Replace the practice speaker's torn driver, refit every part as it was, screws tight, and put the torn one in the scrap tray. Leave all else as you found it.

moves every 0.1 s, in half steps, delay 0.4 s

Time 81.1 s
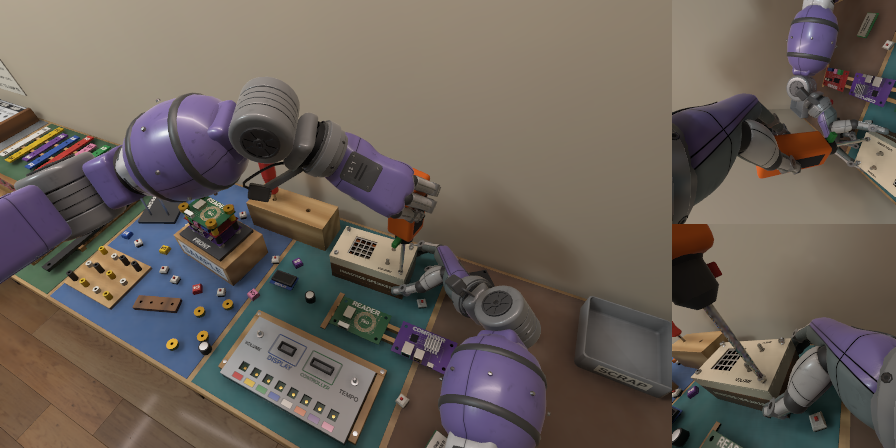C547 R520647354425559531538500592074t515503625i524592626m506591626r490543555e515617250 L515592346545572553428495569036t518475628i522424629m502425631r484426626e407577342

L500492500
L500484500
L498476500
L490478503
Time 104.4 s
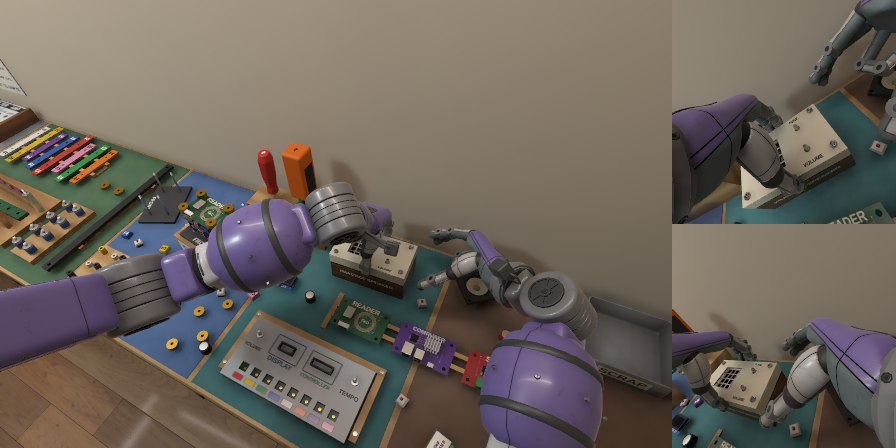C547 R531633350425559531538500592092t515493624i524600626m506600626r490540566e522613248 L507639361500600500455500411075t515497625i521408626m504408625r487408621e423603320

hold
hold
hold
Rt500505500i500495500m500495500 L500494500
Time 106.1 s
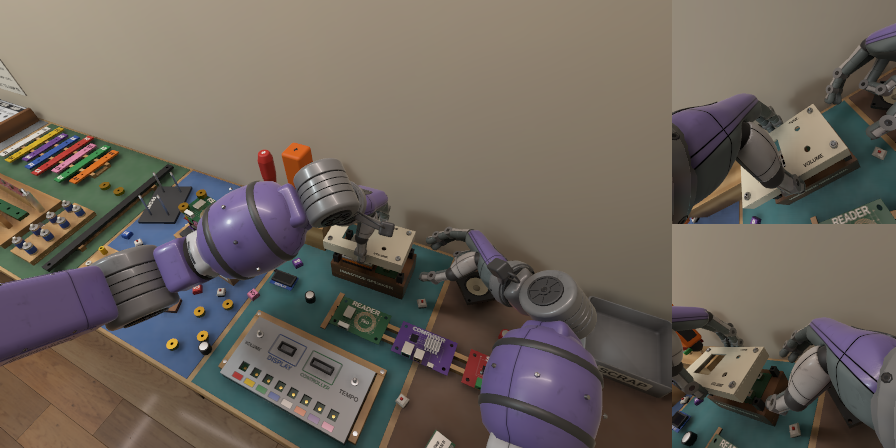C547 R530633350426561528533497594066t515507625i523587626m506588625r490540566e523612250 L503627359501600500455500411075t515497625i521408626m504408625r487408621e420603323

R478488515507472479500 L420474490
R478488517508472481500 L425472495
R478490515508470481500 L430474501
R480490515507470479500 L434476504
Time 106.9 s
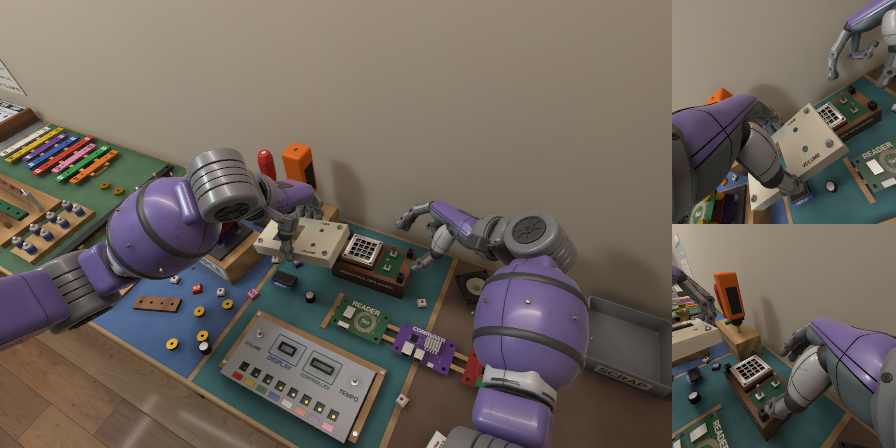C547 R521628356441580506486483597067t515506624i523588626m506588625r490540566e525601265 L472617356501600500455501411075t514497625i521407626m503408625r487409621e394605325

R478494515508470481500 L461484509
R478496515507472479500 L472490506
R478496515507472479500 L486494504e484490504
R477496513507470479500
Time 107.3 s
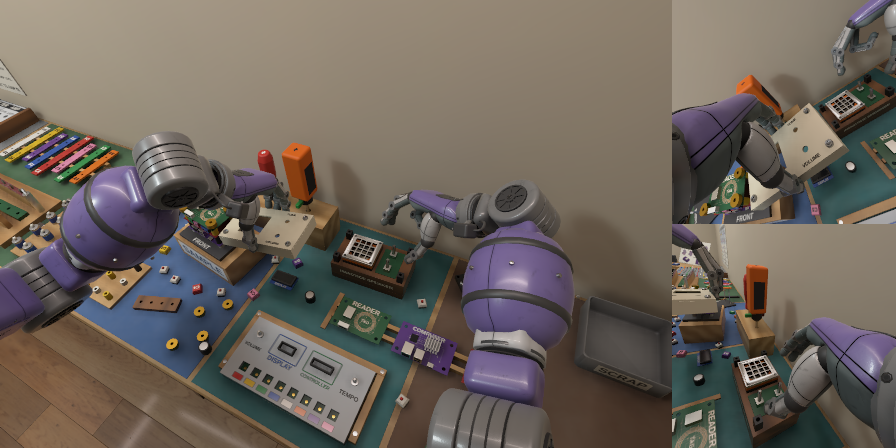C547 R516627359454589499462481591067t515506624i523588626m506588625r490540566e524595272 L459612358501600500455500411075t514497625i521407626m503408625r487409621e384603325

R477498513507470479500 L500500500498500500500
R477500513507472479500
R477498513507472479500
R477498513508472481500 L500498500
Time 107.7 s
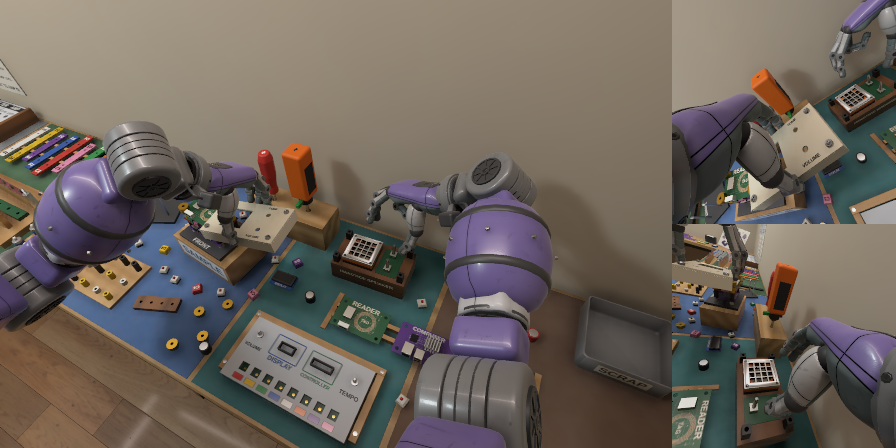C547 R512626362469595496440484578067t515506624i523588626m506588625r490540566e522589279 L454610359501600500455500411075t514497625i521407626m503408625r487409621e380602326

R477498513507470479500
R477502511506472481500
R481510510504478485500 L500500500
R487516508505484489500
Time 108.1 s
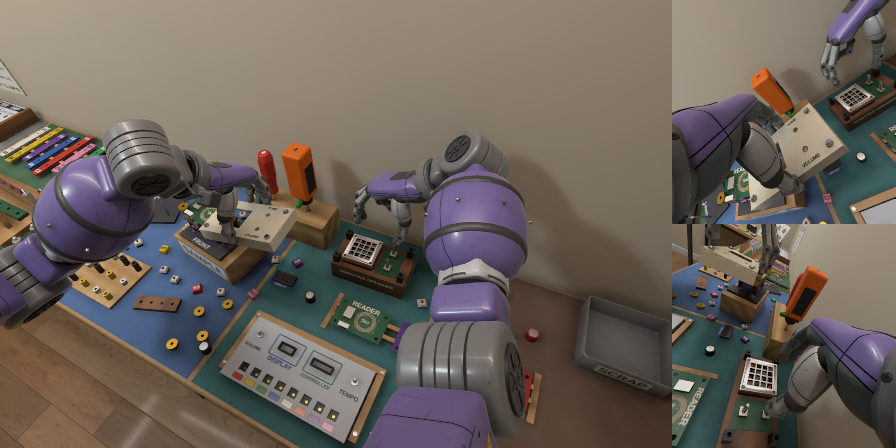C547 R508626365485599496422491562067t515506624i523588626m506588625r490540566e518584285 L454610359501600499455499411075t514497625i521407626m503408625r487409621e380602326

R494512503503492494500
hold
hold
L498500500502502504500
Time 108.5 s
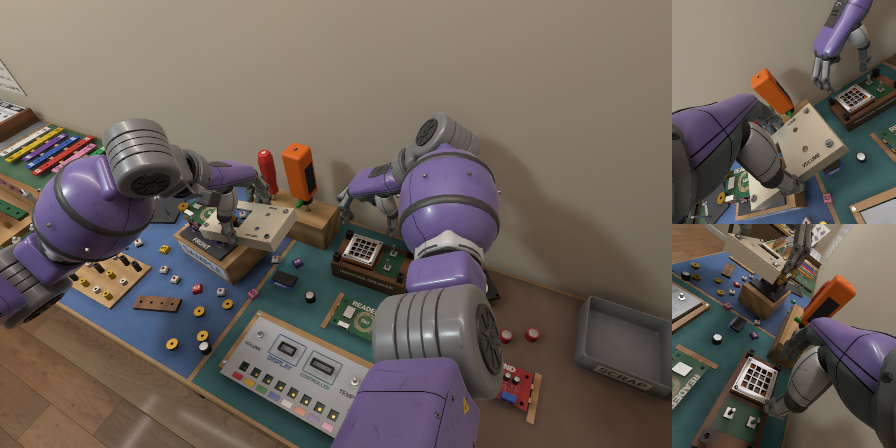C547 R504628368498600499411499546067t515506624i523588626m506588625r490540566e513580289 L454610359501600499455499411075t514497625i521407626m503408625r487409621e380602326

L498498500505502507500
L498498502507502509500
L498498502507502507500
L498496500507502507500
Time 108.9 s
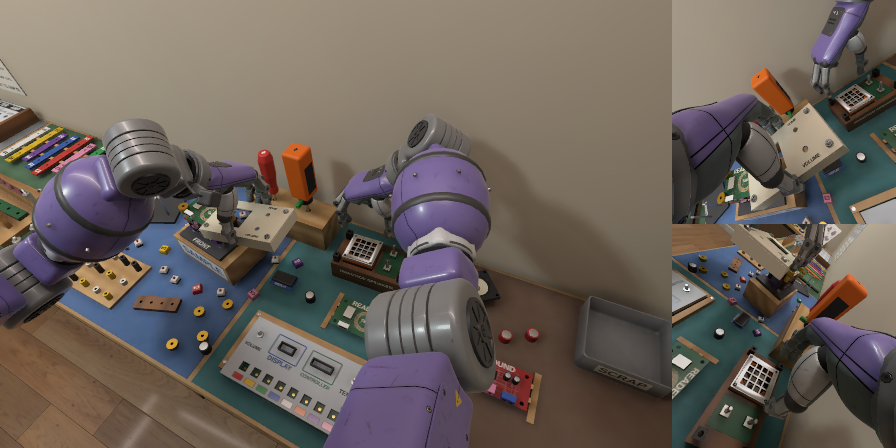C547 R504629368500600500410500544067t515506624i523588626m506588625r490540566e513580289 L454610359501600499455499411075t514497625i521407626m503408625r487409621e380602326

L498498500505502509500
L498498500505500509500
L498498500505500507500
hold
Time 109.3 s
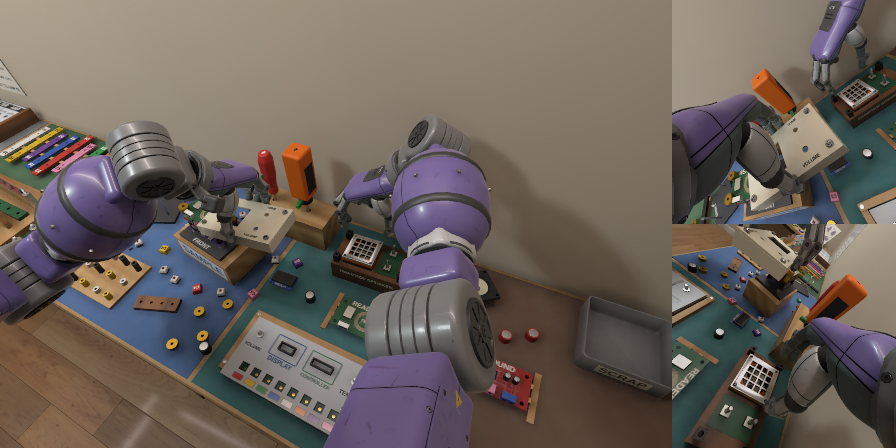C547 R504629368500600500410500544067t515506624i523588626m506588625r490540566e513580289 L454609359495600504454501411075t514497625i521407626m503408625r487409621e381600327

hold
L500500500
hold
R500502498
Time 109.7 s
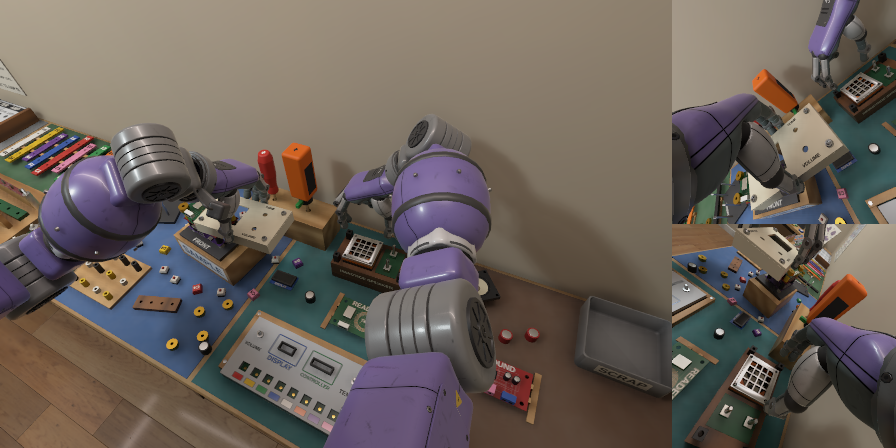C547 R504629368500600500410500544067t515506624i523588626m506588625r490540566e513580289 L453609359489599508453502412075t514497625i521407626m503408625r487409621e382599328

R495510491
R490520481
R487526479500498500500
R490528481
R495526489
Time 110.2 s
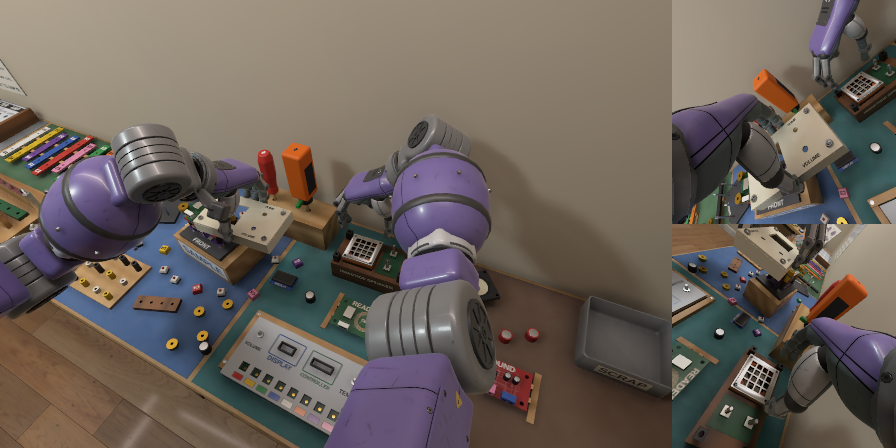C547 R503630367500600500410500544067t515506624i523588626m506588625r490540566e514582288 L453609359488599508453501412075t514497625i521407626m503408625r487409621e382599328

R498526496
R500526500
R500524500
R500514500
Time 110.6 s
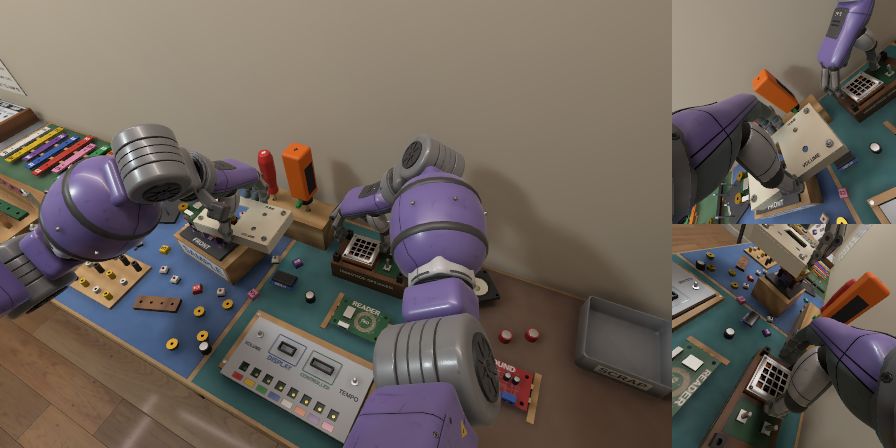C547 R501635363500600500410500543067t515506624i523588626m506588625r490540566e515588284 L453609359488599508453501412075t514497625i521407626m503408625r487409621e382599328

hold
R500500500
hold
Rt500503500i500499500m500497500
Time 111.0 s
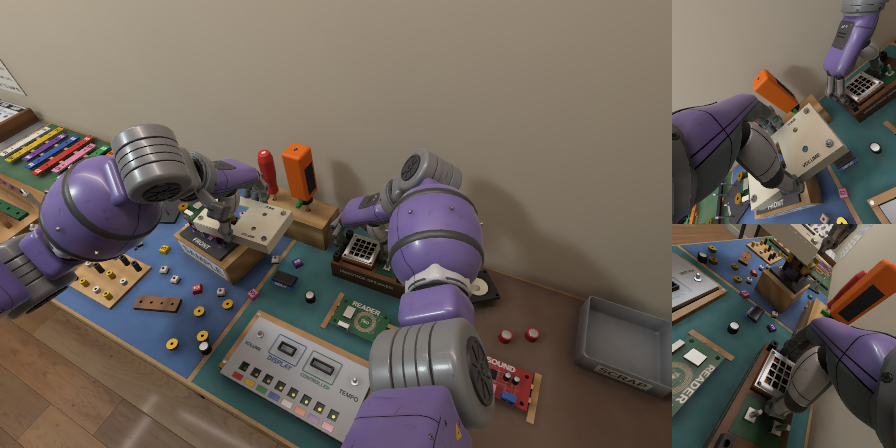C547 R501640363500600500410500543067t515506624i523588626m506588625r490540566e513589284 L453609359488599508453501412075t514497625i521407626m503408625r487409621e382599328

Rt500506500i500497500m500495500
Rm500495500
Rt500505500i500497500m500495500
Rt500499500i500497500m500495500
Rt500499500i500497500m501500500
Ri500496500m500501500
Ri500496500
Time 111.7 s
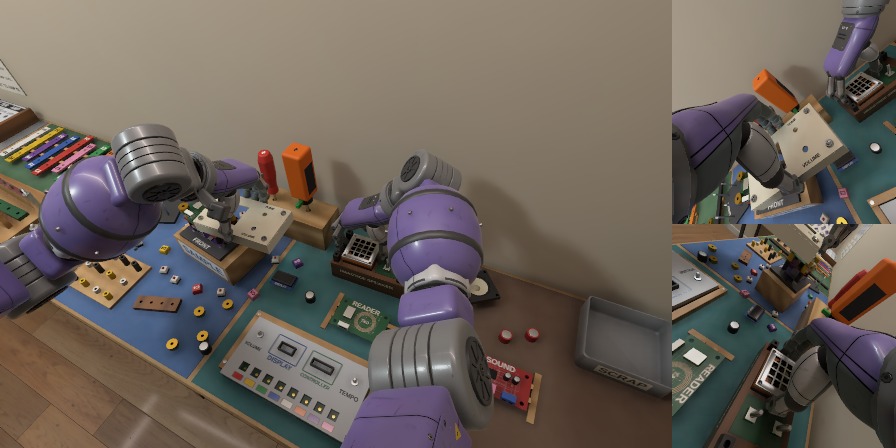C547 R501640363500600500410500544060t515510624i523585626m506583625r490540566e513589284 L453609359488599508453501412075t514497625i521407626m503408625r487409621e382599328

Ri500496500
Rt500505500i500499500m500497500
Rt501512499i500497499m500494499r500500497
Rt501516499i500494499m500492499
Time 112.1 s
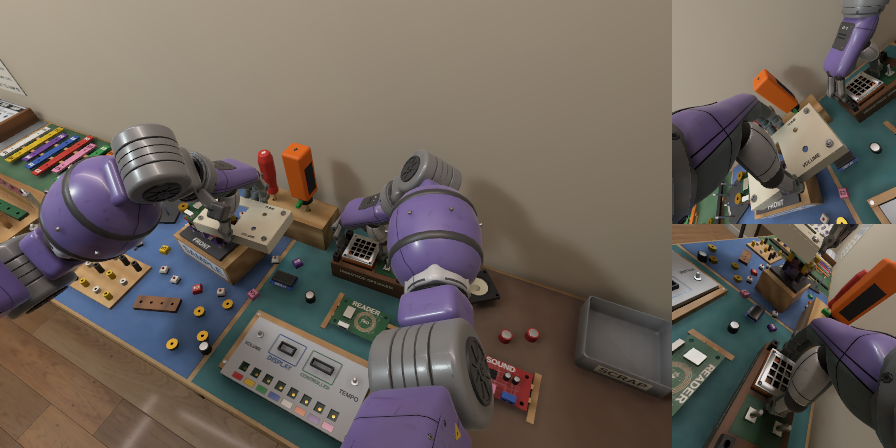C547 R501640363500600500410500544059t515508624i523581626m506583625r490540566e513589284 L453609359488599508453501412075t514497625i521407626m503408625r487409621e382599328

Rr500500497
Rt501515499i499491500m500491499r500500497
Ri499491499
Rr500500497
Rt500516498i500492499m500492498r500500497
hold
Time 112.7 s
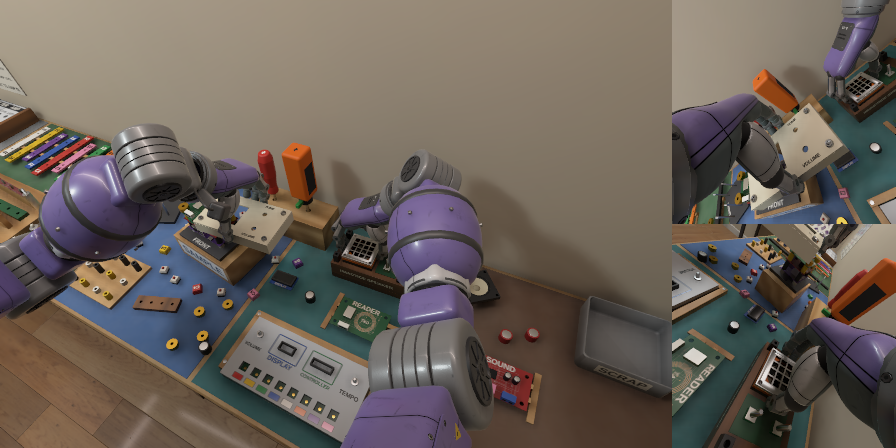C547 R501640363500600500410500544055t515511624i524581625m506581625r490540563e513589284 L453609359488599508453501412075t514497625i521407626m503408625r487409621e382599328

R500496500r500501497
R500490500
R500486500
R500484500t501516499r500501499
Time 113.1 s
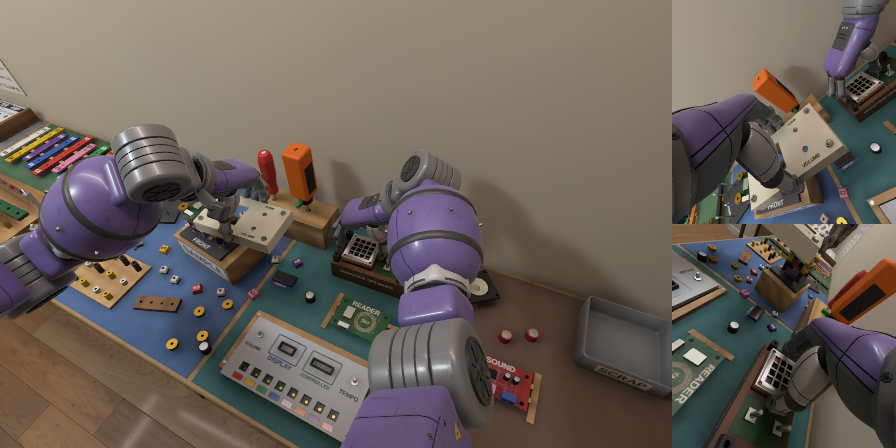C547 R501640363500600500410500544055t515510624i524580625m507580625r490540559e513589284 L453609359488599508453501412075t514497625i521407626m503408625r487409621e382599328

R500476500
R500468500
R504462498500502500500
R513462492498506500500
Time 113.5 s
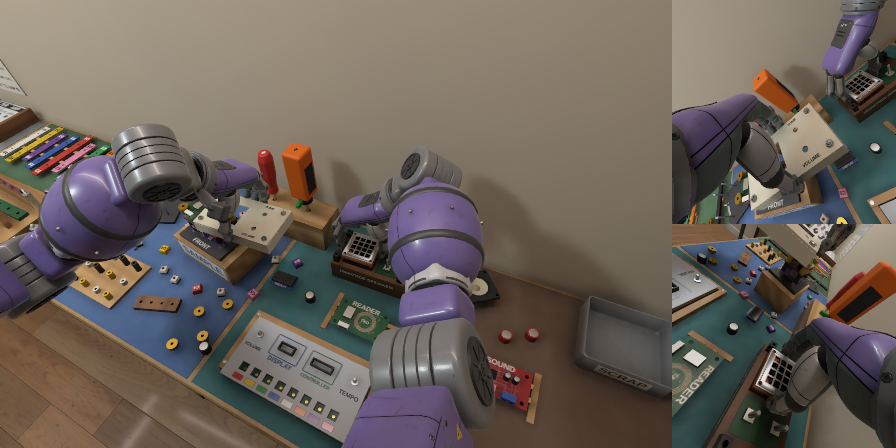C547 R501638363500600500410500544055t515510624i524580625m507580625r490541557e514589284 L453609359488599508453501412075t514497625i521407626m503408625r487409621e382599328

R532466482498514502500
R551476469500522502500
R568492461500528500500
R579504456500532500500
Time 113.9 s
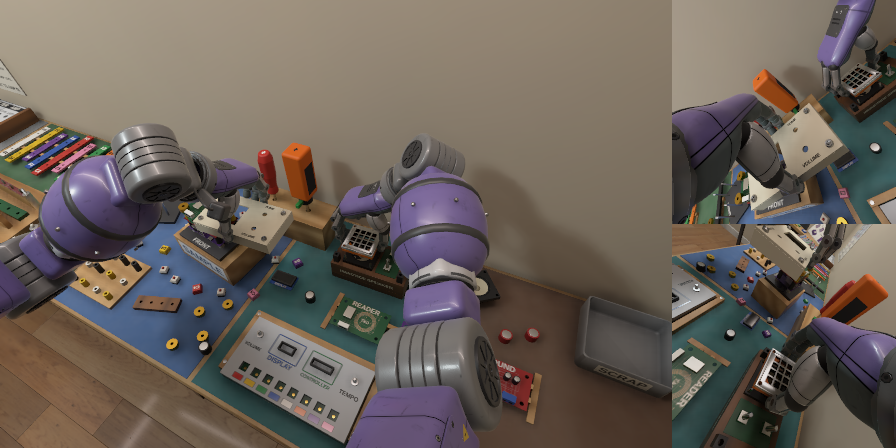C547 R502631363500600500411500545055t515510624i524580625m507580625r490542556e516588283 L453609359489599508453501412075t514497625i521407626m503408625r487409621e382599328

R583510453500536500500t502516498r500501500e548526431
R580512451500536500500
R580514451500534500500
R581514453500534500500
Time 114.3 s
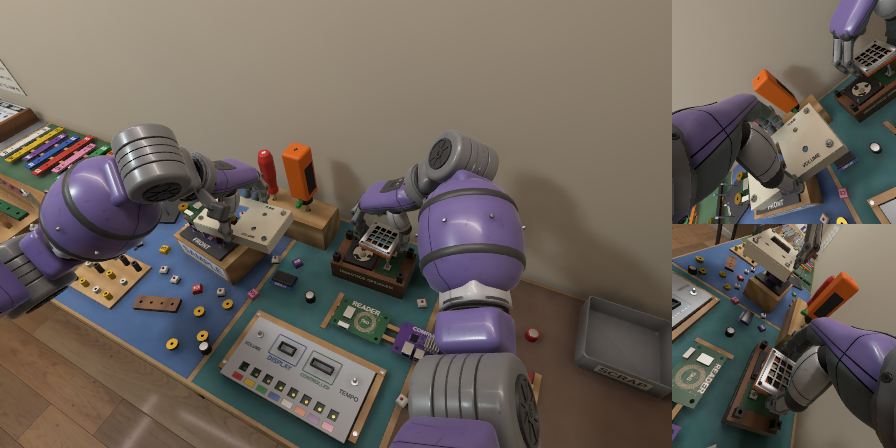C547 R514627356500600500420500560055t515510624i524580625m507580625r490542556e526594272 L453609359489599508453501412075t514497625i521407626m503408625r487409621e382599328

R583514453500536500500
R584514451498536500500
R583514453498536500500
R581514453500536500500
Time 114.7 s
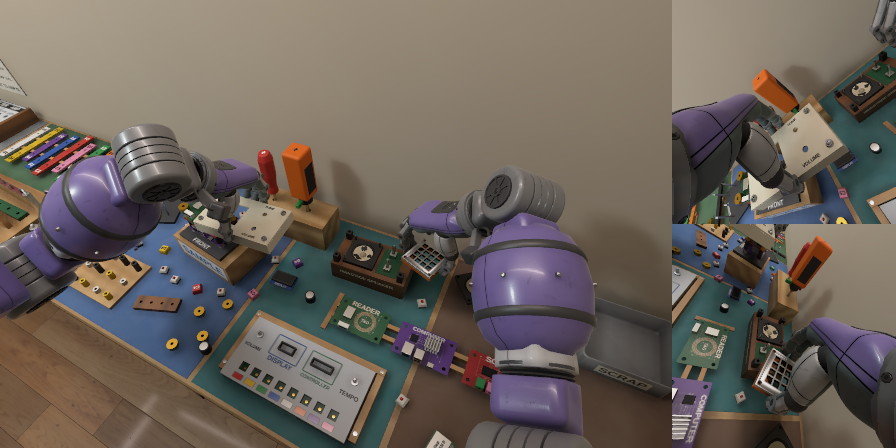C547 R532630346500600500439500579055t516510624i524580625m507580625r490543556e534598258 L453609359489599508453501412075t514497625i521407626m503408625r487409621e382599328

R582514451500536498500
R581512453500534498500
R573512458500530500500
R560512464500526500500
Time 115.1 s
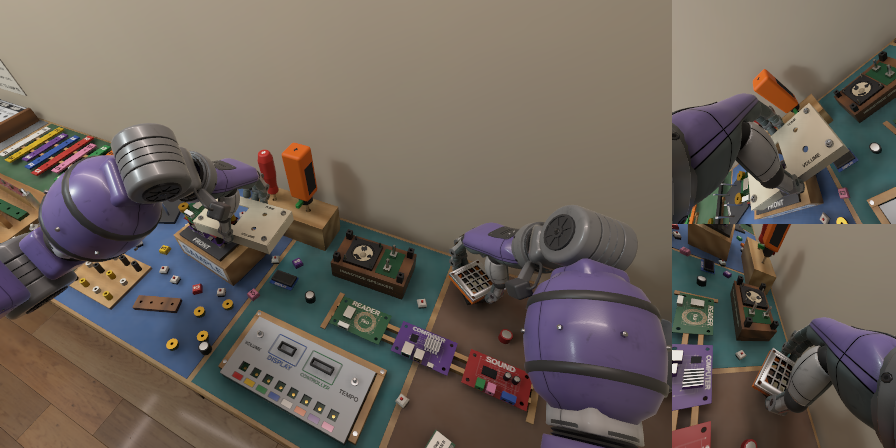C547 R550633336499600500463500593055t516510624i524580625m507580625r490543556e539600245 L453609359489599508453501412075t514497625i521407626m503408625r487409621e382599328

R541516477500518500500
R523520487500510498500
R509514495
hold
